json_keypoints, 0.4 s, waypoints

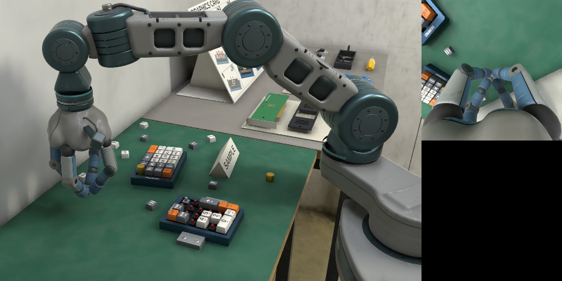R 637 -73 66, 0 0 -100, 98 -20 0, 11, tips 0 -15 156, 15 0 157, 0 15 156, -15 0 157. Base. Camera 405 638 530, 0 -89 -46, -100 -1 1
{"arm": {"points": [636.0, -72.8, 186.3, 621.1, -70.0, 66.3, 652.0, -76.2, 66.4], "thumb": [0.0, -15.2, 156.1], "index": [14.9, 0.0, 156.7], "middle": [0.0, 15.3, 156.3], "ring": [-15.5, 0.0, 156.6]}, "base": [0.0, 0.0, 0.000]}

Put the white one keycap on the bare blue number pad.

{"arm": {"points": [575.7, -55.8, 187.9, 566.6, -61.3, 67.9, 583.8, -51.1, 67.8], "thumb": [0.0, -9.3, 153.2], "index": [3.8, 0.0, 151.3], "middle": [0.0, 6.2, 152.0], "ring": [-4.4, 0.0, 151.3]}, "base": [0.3, 0.0, 0.000]}
